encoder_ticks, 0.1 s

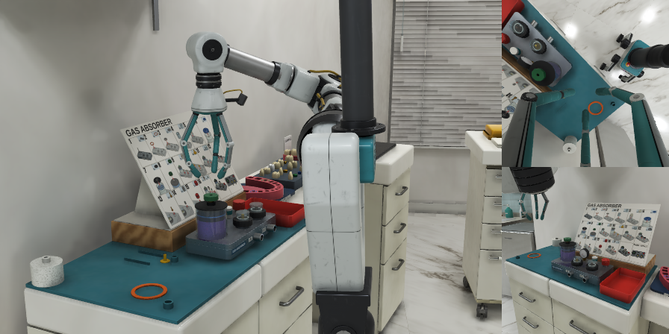R joints 130 86 -103 116 -77 111 122, 351 -388 271, 0 0 -100, 1 100 0, 48, tips 0 -31 199, 26 15 200, -26 16 200. Torso joints 329. Base. Camera -52 1100 665, 19 -95 -24, -98 -20 -1
3525,3030,881,3363,1171,3306,3433,48,0,-31,199,26,15,200,-26,16,200,329,0,0,2048

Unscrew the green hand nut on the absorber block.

3520,3036,879,3356,1174,3299,3440,49,0,-31,200,27,15,200,-26,16,200,329,0,0,2048
